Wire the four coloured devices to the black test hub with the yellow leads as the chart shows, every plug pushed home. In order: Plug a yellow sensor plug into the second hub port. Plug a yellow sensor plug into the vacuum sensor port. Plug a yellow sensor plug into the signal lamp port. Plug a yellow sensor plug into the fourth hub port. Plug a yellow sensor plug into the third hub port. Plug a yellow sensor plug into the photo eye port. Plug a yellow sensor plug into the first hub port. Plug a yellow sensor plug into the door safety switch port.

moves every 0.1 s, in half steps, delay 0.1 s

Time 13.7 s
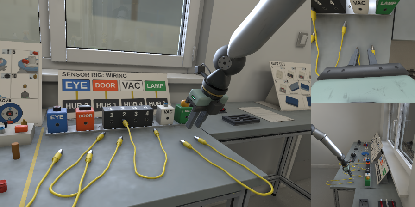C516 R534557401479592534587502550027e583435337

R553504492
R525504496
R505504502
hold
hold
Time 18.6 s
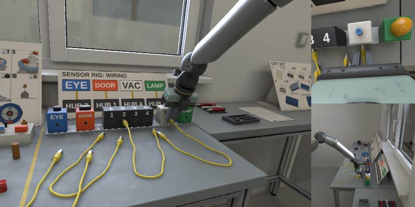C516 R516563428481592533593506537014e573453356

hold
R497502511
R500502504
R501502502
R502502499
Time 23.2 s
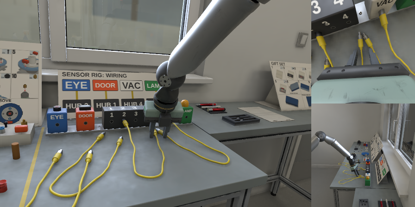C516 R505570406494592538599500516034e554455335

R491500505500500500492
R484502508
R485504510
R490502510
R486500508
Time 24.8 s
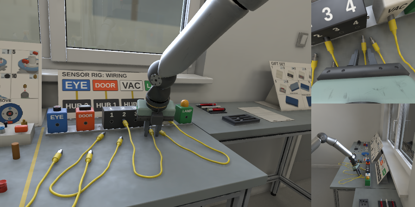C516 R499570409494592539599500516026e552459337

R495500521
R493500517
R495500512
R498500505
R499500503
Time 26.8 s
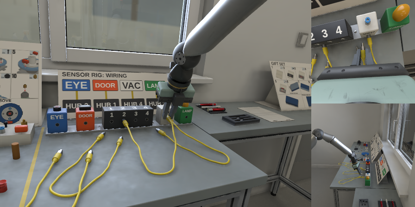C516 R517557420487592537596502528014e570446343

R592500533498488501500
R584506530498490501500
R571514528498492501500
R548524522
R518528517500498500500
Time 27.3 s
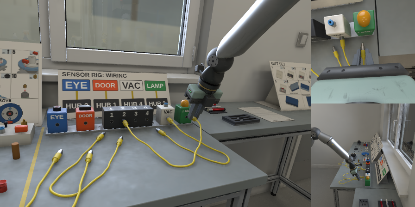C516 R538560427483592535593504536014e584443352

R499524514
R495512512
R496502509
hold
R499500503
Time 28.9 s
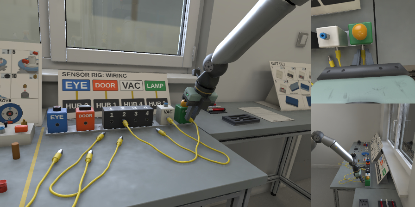C516 R535563436483592535593503537013e583449359

R492502523
hold
R498502508
R499500503
R502500499
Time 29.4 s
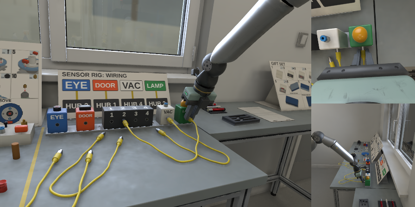C516 R534563436482592535593504537014e583449360

R503500496
hold
hold
R503500496499500498513
hold
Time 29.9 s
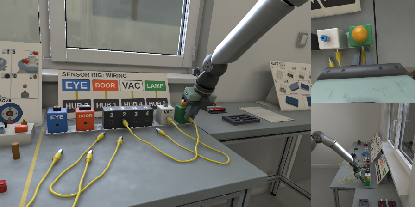C516 R534563436482591536593504537013e583449359

hold
hold
R501492497
R502472495
R492464481500498500500
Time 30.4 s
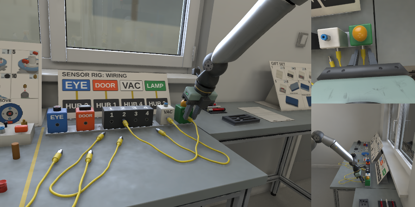C516 R535561436482592536593504537027e583448359

R473470462502494499500
R453484446502490499500
R443496435501486497500
R437502432503484496500
R436504430503484496500
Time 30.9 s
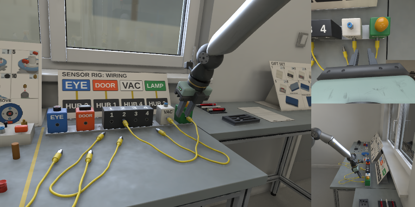C516 R522556421480591535588501547027e578443348

R445504439502488499500
R457504453502490499500
R470504469502492499500
R485506485
hold
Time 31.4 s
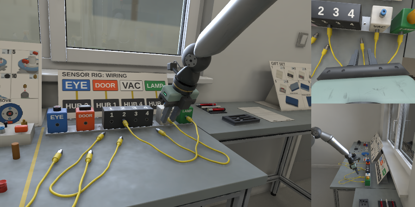C516 R511557410478591535584500554027e572443342

hold
hold
R495516507498498501500
R490532512498494501500
R490540515500494500500
R491538514
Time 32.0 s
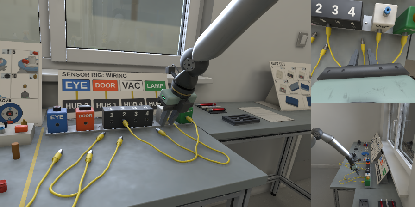C516 R510562412477591534583500556027e570447346

R490536512
R492530511
R495520507
R497510504
hold
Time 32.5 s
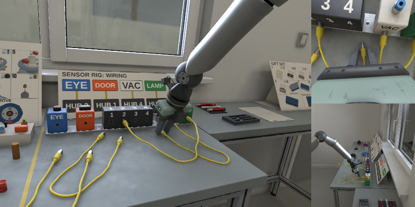C516 R508570414477591534582500557027e567452350

R500500500
hold
hold
R500500500500498500474
hold
hold
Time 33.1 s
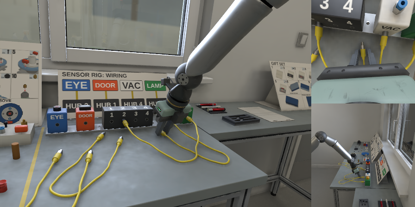C516 R508570415476591534582500557014e567452350

hold
R500496500500502500500
R500480500498510501500
R496464500496516505500
R478464498496522509500
R461476496496526509500
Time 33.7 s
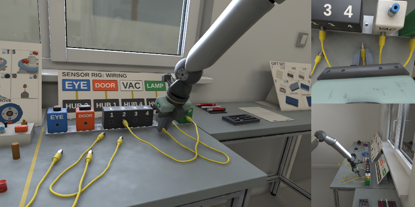C516 R507565415477591534587503550014e567450347

R457488496498522505500
R467498502499514503500
R479502507499506503500
R491502509
R497500506e506504511
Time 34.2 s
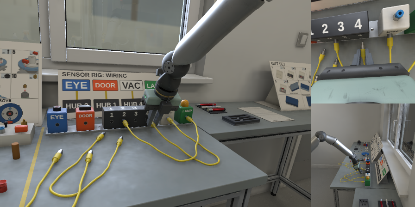C516 R499563415478591535593508537014e562453344

R498500505
hold
hold
hold
hold
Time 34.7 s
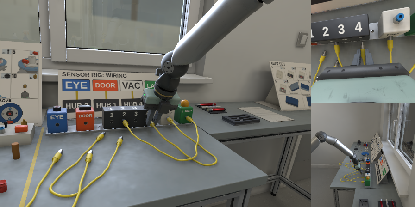C516 R499563416478591535593508537013e563453346

R496500505
R493500508
R494500510
R495500512
R493500517
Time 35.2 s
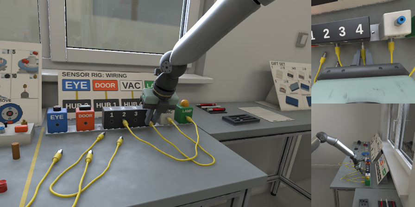C516 R497563418478591535592508537013e562455347

R492498518
R490500524
R489500526
R490500524
R493500517
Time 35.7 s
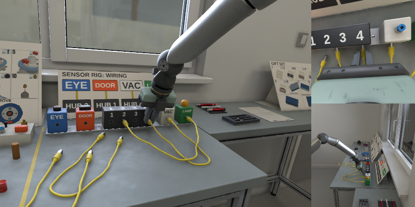C516 R496563420479592534593508537014e562457350

R495500512
R497500504
R498500501
R500500500
hold
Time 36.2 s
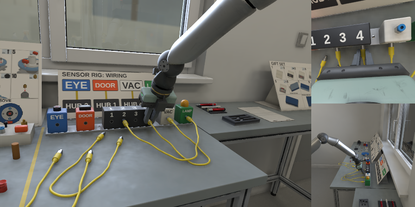C516 R496563420478591535593508537014e562456349

hold
R502498499500500500513
hold
hold
hold
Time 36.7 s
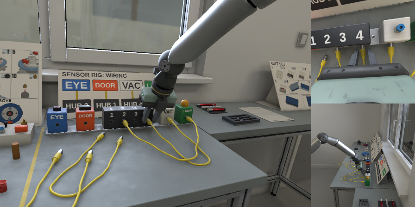C516 R497563420478591535593508537027e562456349

R501490497
R501468493
R492460477502506499500
R474470451501516497500
R456486426502524495500
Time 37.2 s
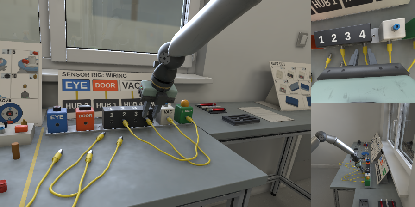C516 R494556414480591536594508532027e561453342

R449496416502530495500
R447504413501532493500
R448506415501534493500
R452504422502530495500
R462504437502522495500
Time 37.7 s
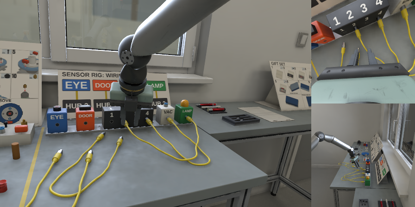C516 R480556392497591540600502503027e546459322

R476506459500514496500
R488506482
R495504496500502500500
hold
hold
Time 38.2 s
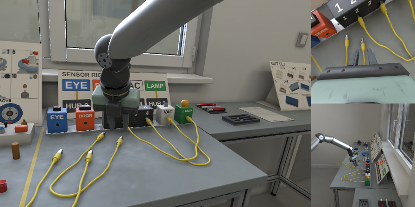C516 R476558386502591540600500496027e542462318

hold
R499516507
R500532513
R500540518
R500538518500498500500e492520518
R500536516e492520518
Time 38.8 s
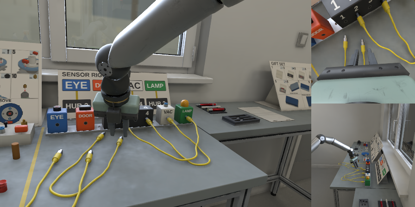C516 R476564389502591540600500497027e540467321

R500530513e493518513
R499520507
R500510504
hold
hold
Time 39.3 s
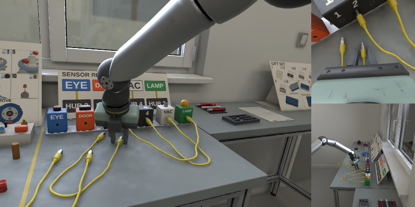C516 R476570392501591540600500497027e539470323

R501500502500500500474
hold
R500500500
hold
R500496500
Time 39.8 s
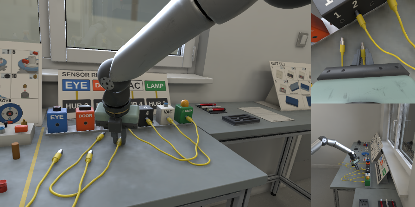C516 R476570392501591540600500497014e539470324

R501478502501492502500
R503456505500484504500
R509442513498478505500
R518442525497472506500
R535462545497468506500
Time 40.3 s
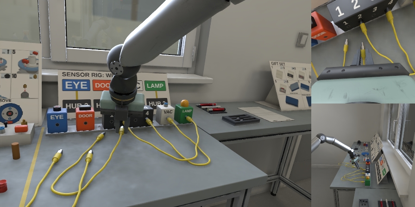C516 R478559395491592539599504514014e547459326

R552488559498466508500
R553508562498470508500
R544518553498478505500
R521526539499488503500
R501528524
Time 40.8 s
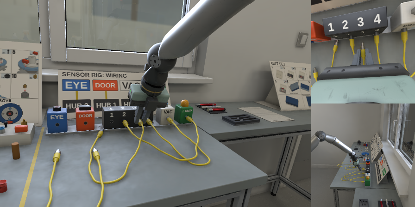C516 R490560408478591535593509536014e558453339

R494518514500498500500
R495506512
R499500507
R497500504
R499500503
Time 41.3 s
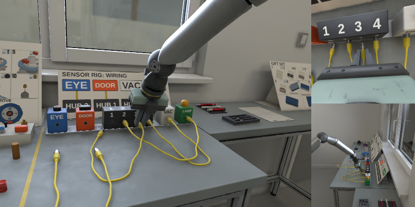C516 R489563412477591534592510537013e558456344

hold
R500500500
hold
hold
R497498506
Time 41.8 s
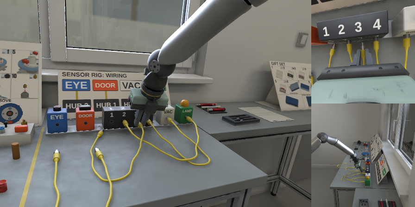C516 R489563412477591534592510537013e558457344

R492498511503500501500
R493500513
R493500513
R493500517
R492500518
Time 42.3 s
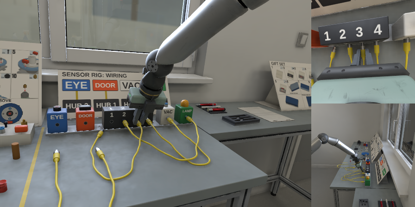C516 R487563415477591535592509537013e557459345

R489500522
R489500526
R490500524
R493500517
R494500510
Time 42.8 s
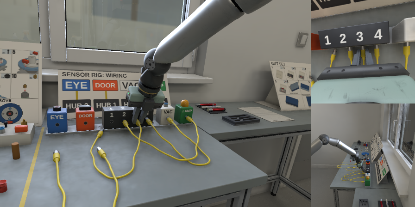C516 R486563417478592533593509537013e557461347

R497500504
R498500501
R500500500
hold
hold
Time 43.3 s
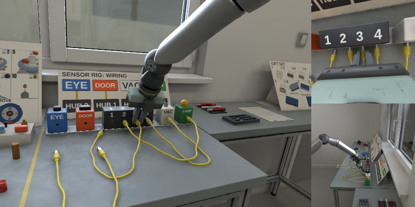C516 R486563417477591535592509537013e557460346

R499500498500500500513
hold
hold
hold
R503498501
R504484498
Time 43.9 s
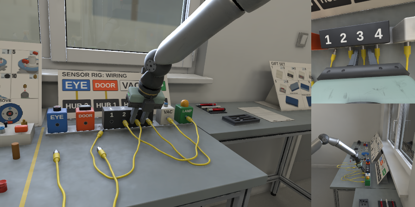C516 R486563417477591535592509537026e557459346

R501464493
R482462480502508499500
R459476465503520496500e466508457
R437490454503528494500
R430498453505532493500
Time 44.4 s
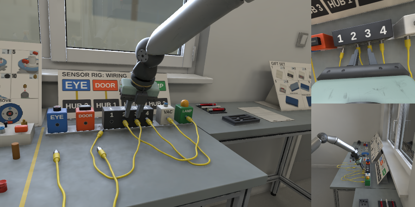C516 R481556411482591538596508528026e555458340

R428504450505532493500
R428506450506534494500
R436504457506530494500
R446504463504524495500
R466504479504514498500
